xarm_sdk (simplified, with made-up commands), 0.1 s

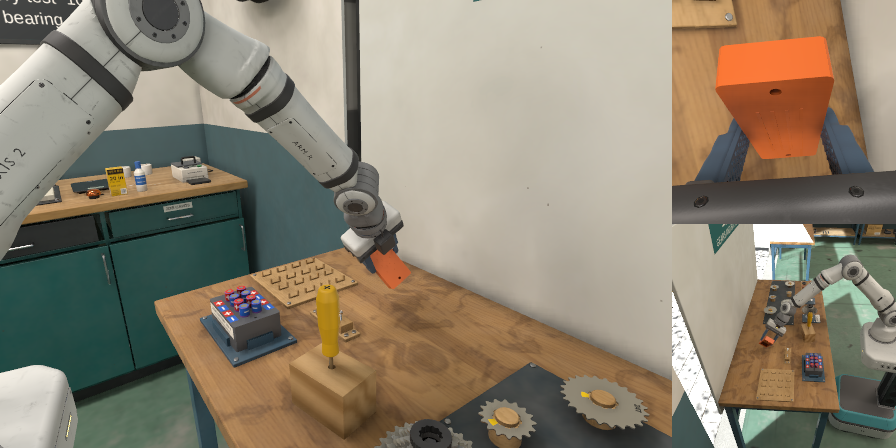R 724 248 115, 46 42 -78, 86 2 51, 52. Camera 319 -433 446, 39 87 -31, 91 -42 -3
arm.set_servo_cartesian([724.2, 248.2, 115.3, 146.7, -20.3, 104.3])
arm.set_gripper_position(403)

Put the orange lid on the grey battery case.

arm.set_servo_cartesian([685.5, 250.1, 124.1, 164.8, -35.4, 76.5])
arm.set_gripper_position(327)
